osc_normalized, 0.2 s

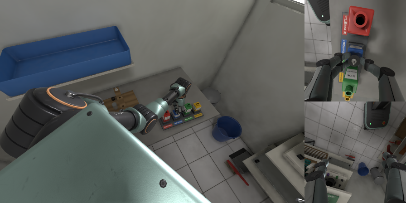R 375 -405 368, 0 0 -100, 0 100 0, 126, tips 0 -75 146, 12 74 147, -12 74 147. L 570 212 119, -2 -3 -100, 41 91 -4, 20, tips 0 18 145, 12 -18 146, -12 -19 146. Base. Head 40 55. Camera 109 44 875, 44 37 -82, 64 -77 0

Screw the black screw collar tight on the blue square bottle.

[0.000, 0.000, 0.000, 0.000, 0.000, 0.000, -1.00, 0.000, 0.000, 0.000, 0.000, 0.000, 0.000, 0.000, 0.000, 0.000, 0.002, -0.001, 0.000, 0.000, 0.001, -0.635, 0.92, 0.000, 0.000, 0.000, 0.000, 0.000, 0.000, 0.000, 0.000, 0.000, 0.000, 0.000, 0.000, 0.000, 0.000]
